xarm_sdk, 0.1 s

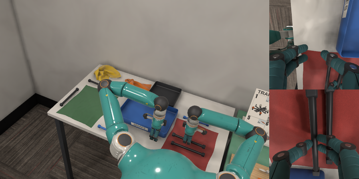R 426 -15 49, 13 -1 -99, -99 4 -13, 7, tips 0 -11 145, 12 13 146, -12 13 146. L 331 146 95, 1 0 -100, 100 -3 1, 26, tips 0 22 146, 12 -21 147, -12 -21 146. Base. Camera -567 -84 1163, 71 29 -64, 42 -91 5
right.set_servo_cartesian([426.4, -14.5, 49.0, -172.5, -0.1, -92.3])
right.set_gripper_position(50)
right.move_thumb(0.0, -11.5, 145.1)
right.move_index(11.5, 13.1, 146.2)
right.move_middle(-11.5, 13.1, 146.2)
left.set_servo_cartesian([331.5, 146.3, 95.2, 179.4, -0.2, 88.3])
left.set_gripper_position(173)
left.move_thumb(0.0, 22.1, 145.6)
left.move_index(11.5, -20.7, 146.9)
left.move_middle(-11.5, -20.6, 146.4)
base.move(0.0, 0.0, 0.0)

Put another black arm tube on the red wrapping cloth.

right.set_servo_cartesian([424.2, -13.7, 48.0, -173.2, -0.1, -92.3])
right.set_gripper_position(0)
right.move_thumb(0.0, 1.3, 139.3)
right.move_index(11.5, 3.4, 142.4)
right.move_middle(-11.5, 3.4, 142.3)
left.set_gripper_position(175)
left.move_thumb(0.0, 21.3, 145.5)
left.move_index(11.5, -20.6, 147.0)
left.move_middle(-11.5, -20.8, 146.4)
base.move(0.0, -0.1, 0.0)
